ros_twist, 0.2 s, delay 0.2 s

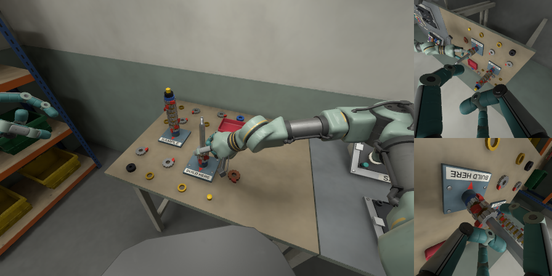R 517 -76 99, 50 48 -73, 52 51 69, 60, tips 0 28 102, 38 22 147, -37 21 147. L 442 305 312, 18 -69 -70, -19 68 -71, 65, tips 0 -28 102, 41 -24 147, -40 -23 147. Base. Head -9 43. Camera 108 -11 553, 72 -11 -68, -15 -99 0

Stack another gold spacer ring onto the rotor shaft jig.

right_twist: {linear: {x: -0.134, y: 0.094, z: 0.040}, angular: {x: 0.06, y: -0.05, z: 0.00}}
right_gripper: {position: 0.060}
right_thumb: {thumb_x: 0.000, thumb_y: 0.000, thumb_z: 0.000}
right_index: {index_x: 0.000, index_y: 0.000, index_z: 0.000}
right_middle: {middle_x: 0.000, middle_y: 0.000, middle_z: 0.000}
left_twist: {linear: {x: -0.002, y: -0.003, z: 0.002}, angular: {x: 0.00, y: 0.00, z: 0.00}}
left_gripper: {position: 0.065}
left_thumb: {thumb_x: 0.000, thumb_y: 0.000, thumb_z: 0.000}
left_index: {index_x: 0.000, index_y: 0.000, index_z: 0.000}
left_middle: {middle_x: 0.000, middle_y: 0.000, middle_z: 0.000}
cmd_vel: {linear: {x: 0.000, y: 0.000}, angular: {z: 0.00}}
head: {pan: 0.00, tilt: 0.00}
